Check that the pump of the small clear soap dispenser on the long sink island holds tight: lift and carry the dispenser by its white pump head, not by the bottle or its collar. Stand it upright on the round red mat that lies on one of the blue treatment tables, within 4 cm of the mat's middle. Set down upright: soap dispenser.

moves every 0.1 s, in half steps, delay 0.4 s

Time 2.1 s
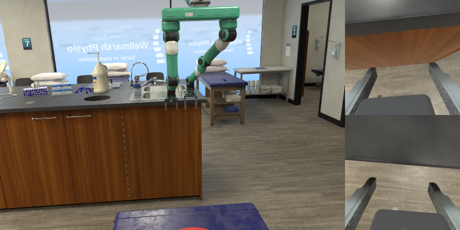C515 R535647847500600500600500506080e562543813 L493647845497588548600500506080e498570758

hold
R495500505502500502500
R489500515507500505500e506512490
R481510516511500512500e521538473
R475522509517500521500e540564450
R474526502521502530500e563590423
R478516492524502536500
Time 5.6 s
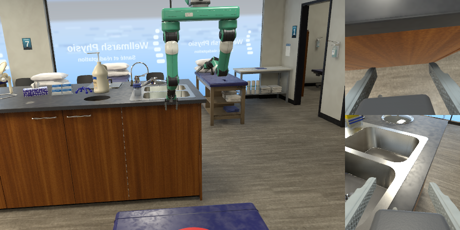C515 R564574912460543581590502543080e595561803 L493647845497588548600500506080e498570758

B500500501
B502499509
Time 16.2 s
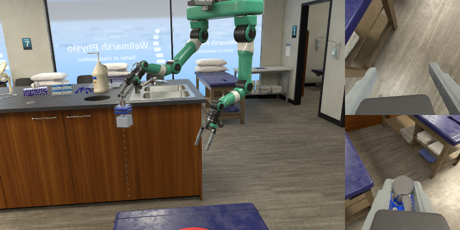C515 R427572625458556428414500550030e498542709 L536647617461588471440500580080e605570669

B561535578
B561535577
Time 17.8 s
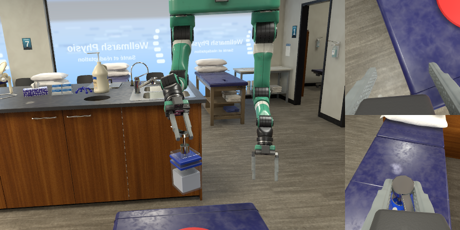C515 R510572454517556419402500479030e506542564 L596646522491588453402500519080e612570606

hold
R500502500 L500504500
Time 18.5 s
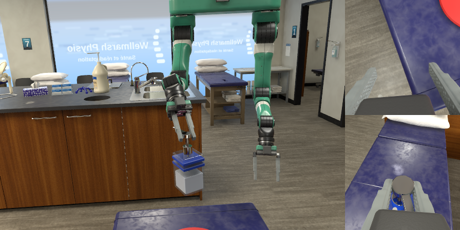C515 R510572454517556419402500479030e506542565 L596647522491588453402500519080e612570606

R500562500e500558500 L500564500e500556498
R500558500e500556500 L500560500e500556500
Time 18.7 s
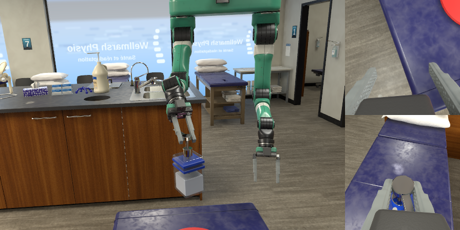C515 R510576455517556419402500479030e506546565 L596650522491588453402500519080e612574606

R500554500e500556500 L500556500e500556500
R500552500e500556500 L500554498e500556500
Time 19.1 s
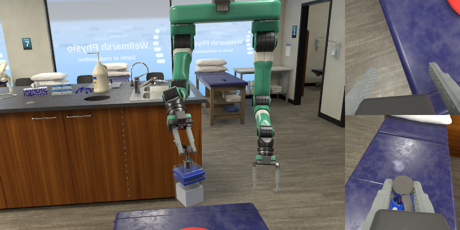C515 R510585455517556419402500479030e506553565 L596660522491588453402500519080e612580606

R498554498e500556500 L500556500e500556500
R500552500e500556500 L500554500e500556502
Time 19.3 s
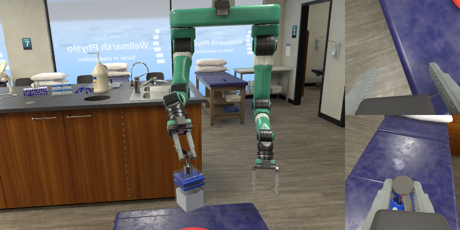C515 R510590455517556419402500479030e506559565 L596665522491588453402500519080e612587606

R500546500e500554500 L500548500e501556504
R500536500e500550498 L500538500e501552506
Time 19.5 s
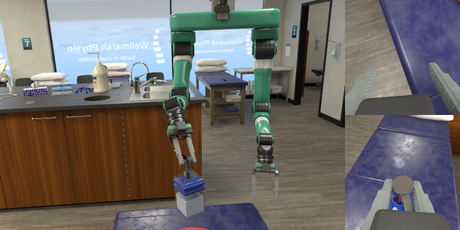C515 R510595455517556419402500479030e506564565 L596670522491588453402500519080e612592606

Le501536504
hold
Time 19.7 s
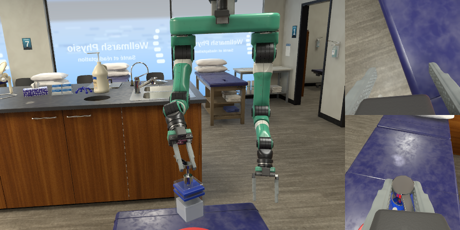C515 R510599454517556419402500479030e506568565 L596674522491588453402500519080e612596606

hold
hold
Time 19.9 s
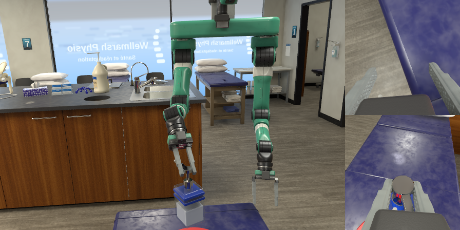C515 R510602455517556419402500479030e506570565 L596677522491588453402500519080e612598606

hold
R502520510
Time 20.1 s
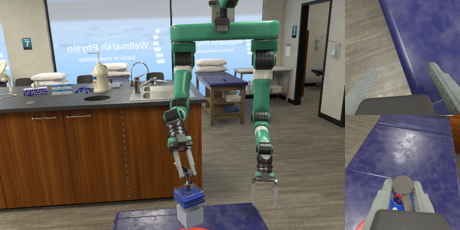C515 R510604455517556419402500479030e506574565 L596679522491588453402500519080e612602607

R507544521
R510572537
R513592548
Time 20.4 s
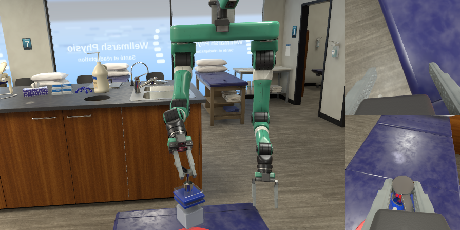C515 R510604454517556419402500479030e506575565 L596679522491588453402500519080e612603607

R514604554
R514610556
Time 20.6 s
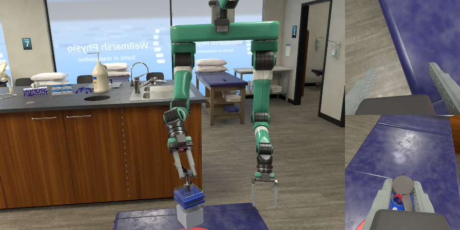C515 R510605455517556419402500479030e506575565 L596679522491588453402500519080e612603607

R513612552
R510612547502500500500
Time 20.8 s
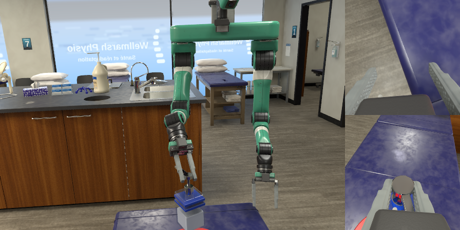C515 R510610457517556419402500479030e507578568 L596679522491588453402500519080e612603607

R508604537
R505592525
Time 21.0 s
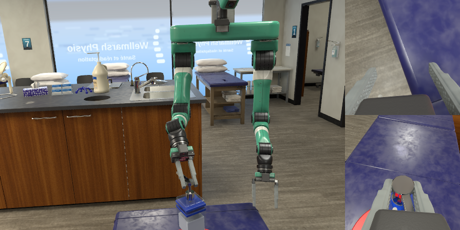C515 R512620462517555419402500479030e508585574 L596679522491588453402500519080e612603607

R503574516
R500554508
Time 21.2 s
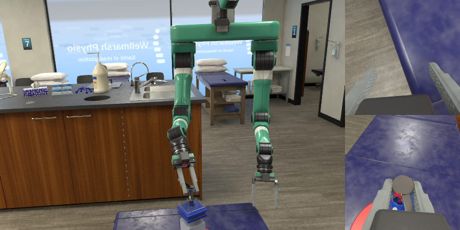C515 R513629466517555418402500479030e509587578 L596679522491588453402500519080e612603607

R498536502
R498522500
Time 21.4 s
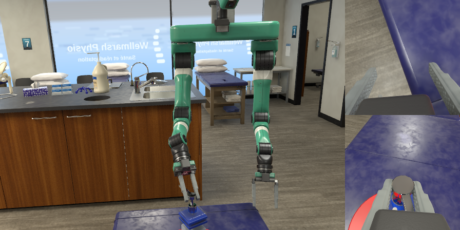C515 R513636469517555419402500479030e509588578 L596679522491588453402500519080e612603607

R498512500
hold
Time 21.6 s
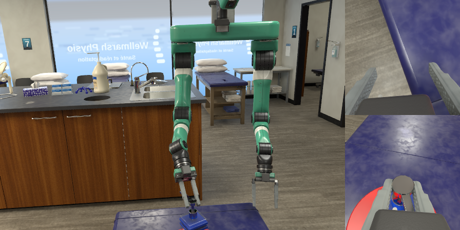C515 R514644471518555419402500479030e509587577 L596679522491588453402500519080e612603607

hold
hold
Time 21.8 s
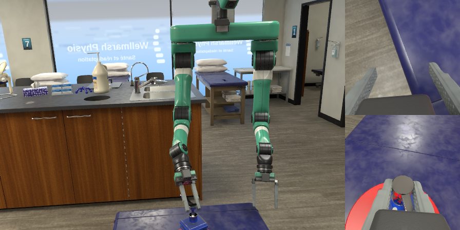C515 R514646471517556419402500479030e509587577 L596679522491588453402500519080e612603607

hold
R500502500500500500522
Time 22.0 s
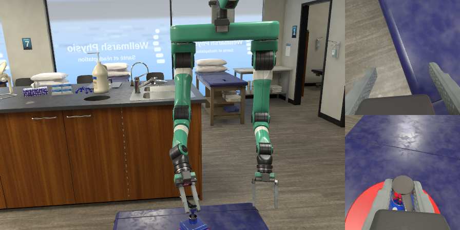C515 R514647471517556419402500479030e509586576 L596679522491588453402500519080e612603607

hold
hold
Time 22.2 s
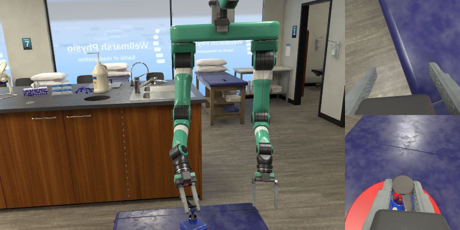C515 R514647471517556419402500479030e509586576 L596679522491588453402500519080e612603607

R500500498
hold
hold
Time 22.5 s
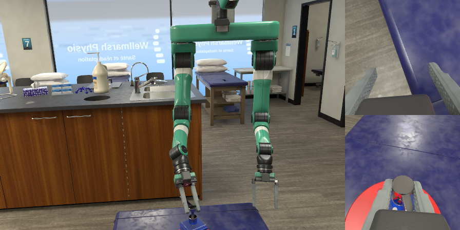C515 R514648471517556419402500479030e509586576 L596679522491588453402500519080e612603607

R499488506500500500528
R498468519
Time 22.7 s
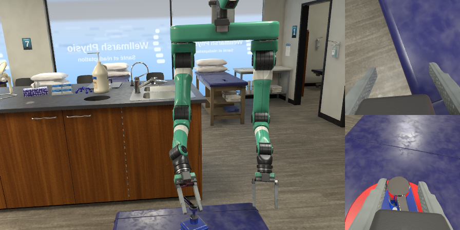C515 R514648471517556419402500479052e509586575 L596679522491588453402500519080e612603607

R494444538
R488422556
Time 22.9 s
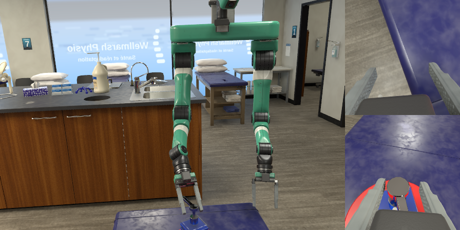C515 R514648471517556419402500479052e509585575 L596679522491588453402500519080e612603607

R483412565
R484414567
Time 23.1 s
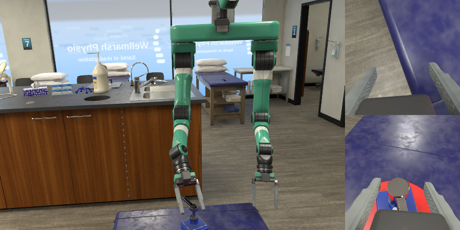C515 R514646471518556419402500479080e509587578 L596679522491588453402500519080e612603607

R487432554
R493458534
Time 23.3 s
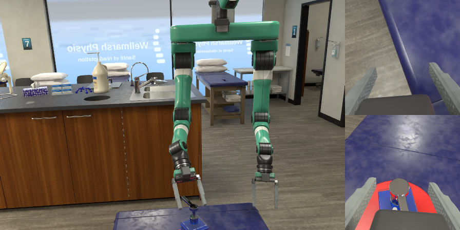C515 R513640475518556419402500479080e509592584 L596679522491588453402500519080e612603607

hold
hold
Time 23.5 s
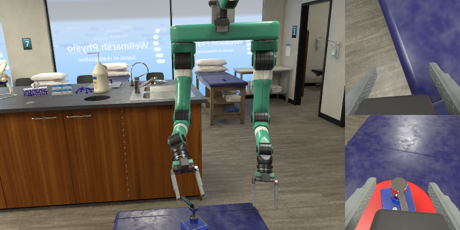C515 R512635479517556419402500479080e509594588 L596679522491588453402500519080e612603607

hold
hold
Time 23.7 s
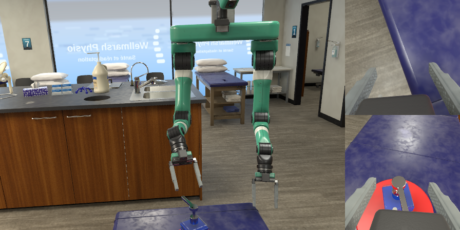C515 R511629484517556419402500480080e509597594 L596679522491588453402500519080e612603607

hold
hold
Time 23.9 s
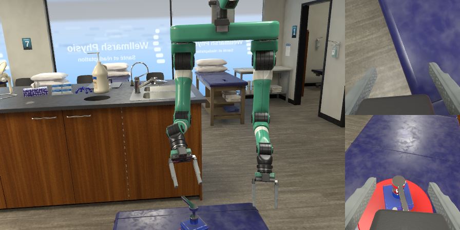C515 R511628485517556419402500479080e509597595 L596679522491588453402500519080e612603607

hold
hold
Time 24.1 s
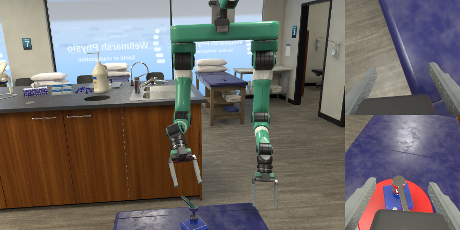C515 R511628485517556419402500479080e509597595 L596679522491588453402500519080e612603607

hold
hold
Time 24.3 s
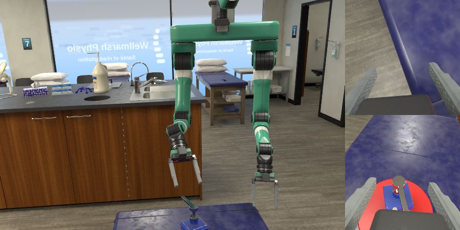C515 R511628485517556419402500479080e509597595 L596679522491588453402500519080e612603607

hold
hold
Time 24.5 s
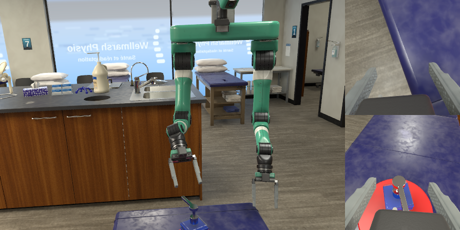C515 R511628485517556419402500479080e509597595 L596679522491588453402500519080e612603607

hold
hold
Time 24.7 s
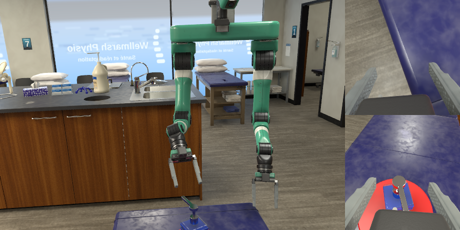C515 R511628485517556419402500479080e509597595 L596679522491588453402500519080e612603607

done
